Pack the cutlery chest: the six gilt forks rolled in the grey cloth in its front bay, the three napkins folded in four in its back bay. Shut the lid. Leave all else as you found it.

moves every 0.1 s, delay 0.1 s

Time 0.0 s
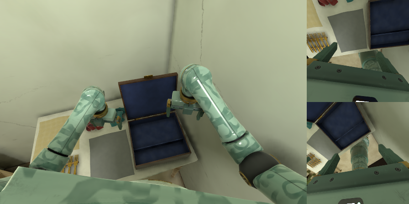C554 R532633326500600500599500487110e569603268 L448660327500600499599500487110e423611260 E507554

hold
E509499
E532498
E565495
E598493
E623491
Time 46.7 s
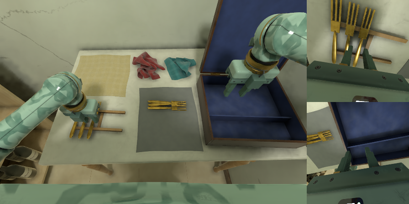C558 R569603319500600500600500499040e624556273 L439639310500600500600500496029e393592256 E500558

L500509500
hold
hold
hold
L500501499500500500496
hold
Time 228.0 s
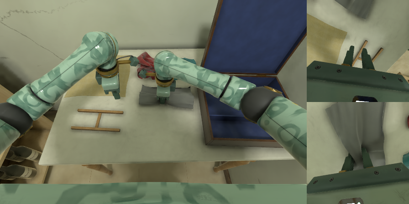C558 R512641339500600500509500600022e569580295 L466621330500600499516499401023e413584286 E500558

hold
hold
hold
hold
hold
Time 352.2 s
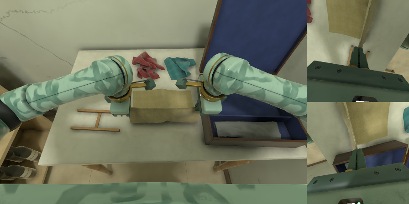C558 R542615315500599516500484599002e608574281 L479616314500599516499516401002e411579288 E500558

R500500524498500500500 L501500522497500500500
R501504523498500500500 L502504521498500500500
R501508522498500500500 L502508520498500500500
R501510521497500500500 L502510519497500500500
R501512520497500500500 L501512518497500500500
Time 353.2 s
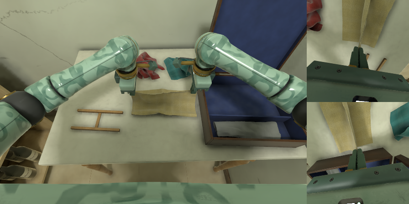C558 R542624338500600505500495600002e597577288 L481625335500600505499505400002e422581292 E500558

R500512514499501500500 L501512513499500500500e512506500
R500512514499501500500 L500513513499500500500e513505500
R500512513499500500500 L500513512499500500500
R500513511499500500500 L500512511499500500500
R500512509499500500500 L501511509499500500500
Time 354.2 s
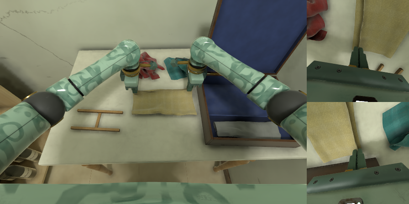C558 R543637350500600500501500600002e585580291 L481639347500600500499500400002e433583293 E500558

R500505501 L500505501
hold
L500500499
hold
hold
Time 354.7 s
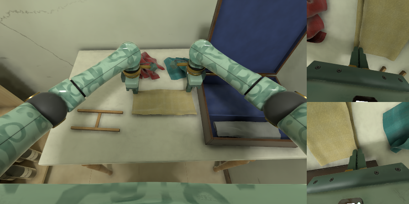C558 R542640351500600500501500600002e583580291 L481641348500600500499500400002e434583293 E500558

R500499500500500500520 L500500500500500500520
hold
R500499501
hold
L500499500
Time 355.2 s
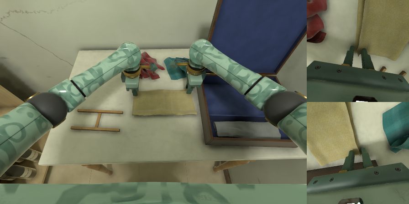C558 R543640351500600500501500600022e583580291 L481641348500600500499500400022e434583293 E500558

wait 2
R500500500 L500500500
R500498500 L500498501
R500490501 L500490501
R499482502500499500508 L500482501500499500508
R493482501500493500500 L497482495500493500500
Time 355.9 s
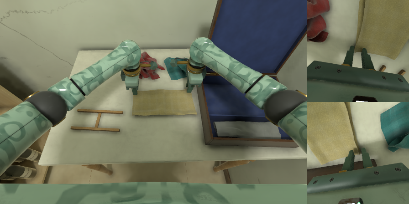C558 R542637352500600500501500600023e583580292 L481638348500600501499501400025e434583293 E500558

R486486499500487500500 L495486489500487500500
R482488498500485500500 L494489487500485500500
R482488498500485500500 L494490487499485500500
R483489498500485500500 L494490487499485500500
R484490498500486500500 L495490488500486500500
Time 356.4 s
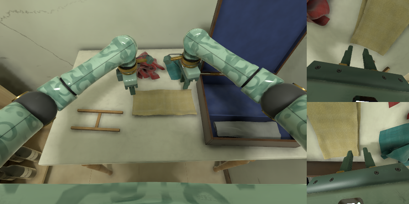C558 R535630352500600500477500597030e581577295 L478631343500600500523500403030e428582292 E500558

R490493499500491500500 L497493492500491500500
R496497499
hold
L500500500
hold
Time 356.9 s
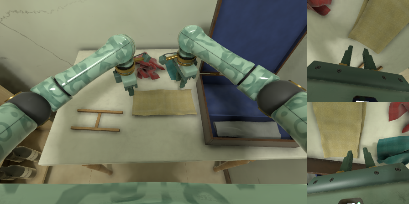C558 R531628351500600500466500594030e578576296 L477629340500600500534500406030e424582292 E500558

hold
R497500490500507501500e504507495 L499500503500507500500
R495500481500513502500 L499499506500513500500
R493499477500516502500 L499499507500516500500
R493499478500516502500 L499499507500516500500
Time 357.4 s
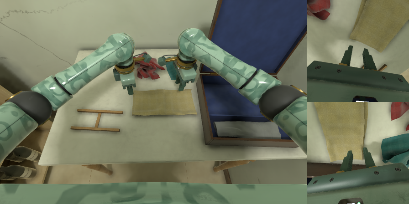C558 R530628346498600500478499598030e580578294 L477629342500600500522500402030e425581292 E500558

R492500479500516502500 L500500507500516500500
R491500479500516502500 L500499507500516500500
R490500480500516502500 L499499507500516500500
R490499482500516502500 L499499506500516500500
R489499483500515502500 L499499506501515500500
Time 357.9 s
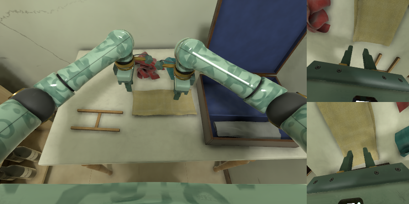C558 R525628335495600502509498600030e585581291 L476629346500600500491500400030e427580294 E500558

R489500483500515502500 L500499505501515500500
R488500484500516502500 L500500504500516500500
R488499486500516502500 L500500504500516500500
R488499488500516502500 L500499503500516500500
R488500489500516503500 L500499502500515501500
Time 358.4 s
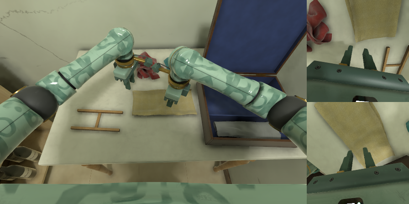C558 R519627327492600505538498593030e586582289 L477629349500600500462500407030e429579295 E500558

R487500491500516503500 L500500501500515501500
R487500492500515502500e492506498 L500500501500516500500
R485500493501515501500 L500499500500516500500
R484500494502515501500 L500499500501515500500
R482500495502515502500 L501500499501514500500
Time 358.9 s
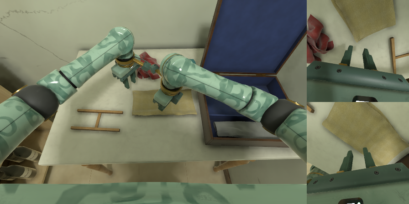C558 R511628323490599509563499577030e582585288 L477629349500600500437500423030e430579295 E500558

R481500496502515502500 L501501499500514500500
R479501496502514501500 L502501499500515500500
R479501496502514501500 L503501499500515500500
R478501496502515501500 L503502499500515500500
R478502496502515501500 L503502499500514500500
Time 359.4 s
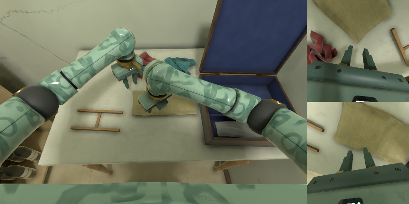C558 R500628321491598515582499557030e574586289 L478630349500600500418500443030e430579295 E500558

R478502497502514502500 L503502498500514500500
R479502497502514502500 L503503498500515500500
R481503497502515501500 L503503499500515500500
R482503498503515501500 L502503499500515501500
R485503499503514502500 L502504498500514501500
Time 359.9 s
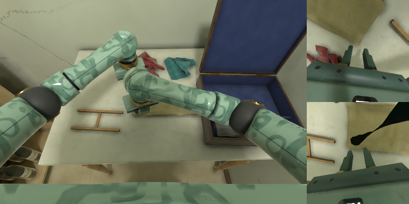C558 R489630319494598521595499532030e562587290 L479631349500600500405500468030e431580295 E500558

R488504499502514502500 L503504498500514500500
R490506500501512501500 L503506498500512500500
R491507501501509500500 L502507498500509500500
R493509502500508500500 L501509497500508500500
R495510502500507500500 L502510497500507500500
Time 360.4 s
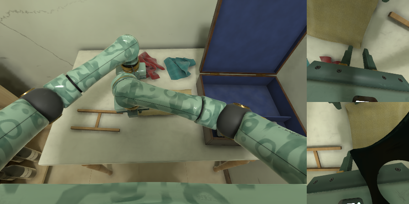C558 R483633320497597524599500510030e554589288 L480635348500600500401500490030e432581294 E500558

R497506501500504500500 L502507498500505500500
Le502504497
hold
hold
R500506501 L499505500
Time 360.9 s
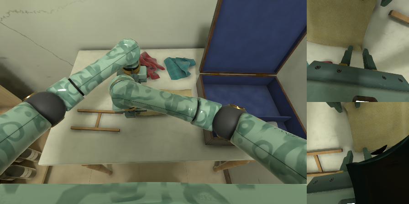C558 R482636320499597524600500505030e552589287 L481637347500600500400500496030e433583293 E500558

R500511502 L498511499
R500513501 L498514498
R500511501 L498513499
R501507501 L499508499
hold
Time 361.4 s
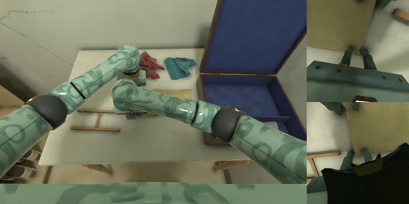C558 R482641321499597524600500505030e551590286 L480643347500600500400500496030e434584292 E500558

hold
R500500500
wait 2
R502500500500501500496 L502503499500500500496
R504500500 L504503499
R505500500 L504502499500500501496
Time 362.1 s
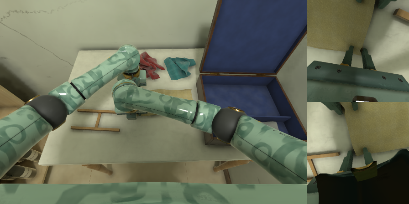C558 R483641321499597524600500504026e552591286 L481643347501600501400501496026e434585292 E500558

R505500500500500500496 L505502499
R505500500 L505502500499500500496
R505500500500499500496 L506502500
R504500500 L504502499500500500496
R502500500500500500496
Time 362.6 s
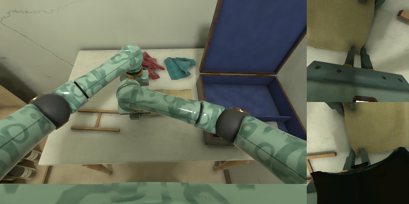C558 R485641321499597524600500505017e554591286 L483643347500600500400500496013e436584292 E500558

L500502499500500500497
R499500500500500500496
L500502499500500501497
R500500500500500500497
hold
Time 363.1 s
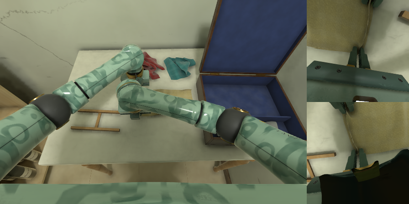C558 R485641321499597524600500505003e555591286 L483643347500600501400500496008e436584292 E500558

R500500500500500500497
L499503499499500500497
hold
R499501500500500500505
hold
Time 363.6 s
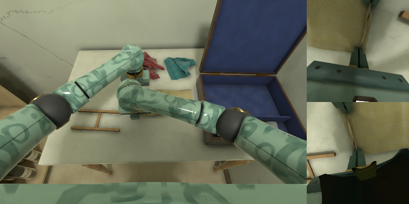C558 R485641322499597524600500505002e555591286 L483643347500600500400500496002e436584292 E500558

L499502499500500500497
hold
hold
L499502500500500501505
hold
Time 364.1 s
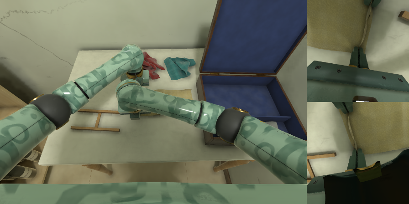C558 R485641322499597524600500505002e554591286 L483643347500600501400500496002e436584292 E500558

hold
hold
R503493500 L501494499
R505484500 L504486499
R506480500 L506480500
R506480500 L506478499
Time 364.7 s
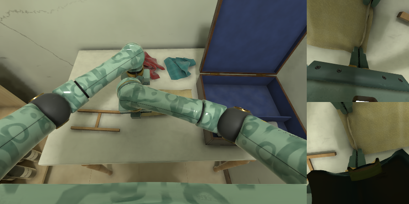C558 R486638321499597524600500505002e556591286 L484640347500600501400500496002e436583293 E500558

R506480500 L506479499
R506480500 L506480500
R506480500 L506479500
R505482500 L505480499
R503489499 L503488499
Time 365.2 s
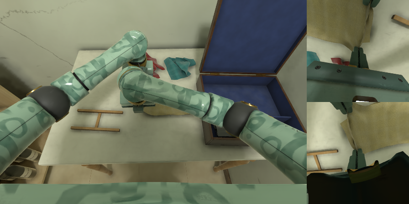C558 R489627321499597524600500505002e559588289 L487629347500600501400500496002e437580295 E500558

hold
R500499500
hold
hold
hold
R497506498 L498505499
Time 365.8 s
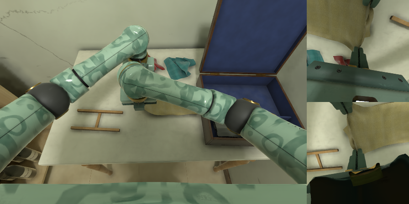C558 R490625321499597524600500505002e559587290 L488626347500600501400500496002e437578296 E500558

R495512497 L495510498
R494513497 L493512498
R494513497 L493512498
R494512497 L494512498
R494511497 L495511498
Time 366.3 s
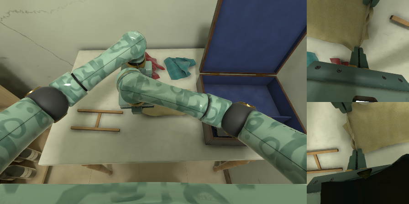C558 R488630320499597524600500505002e557589288 L486631346500600500400500496002e435581295 E500558

R495510498 L495510499
R496511498 L495510499
R496510498 L496510499
R496509498 L496510499
R496508499 L497509499
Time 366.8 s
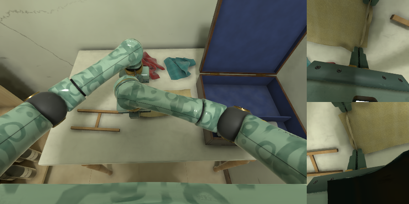C558 R485636320499597524600500505002e555591286 L483637346500600500400500496002e434583293 E500558

R497507500 L497508499
R498504500 L498505499
hold
R500500499
hold
